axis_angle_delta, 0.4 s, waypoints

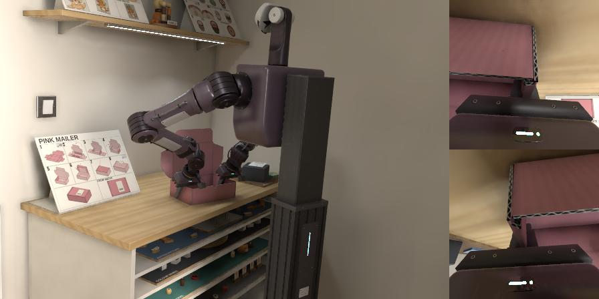R 493 -122 34, 57 1 -82, -3 100 -1, 8. L 476 113 26, 55 1 -84, -3 100 -1, 9. Base. Camera -1112 1118 569, 78 -60 -18, -60 -79 7

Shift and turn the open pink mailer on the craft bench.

right position: -0.3 0.0 -1.7; rotation: 0.98 -0.09 -0.17 1.2; gripper: 0.9
left position: -0.3 0.0 -0.7; rotation: 0.43 -0.86 -0.27 0.9; gripper: 0.9
base: 0.0 0.0 0.0
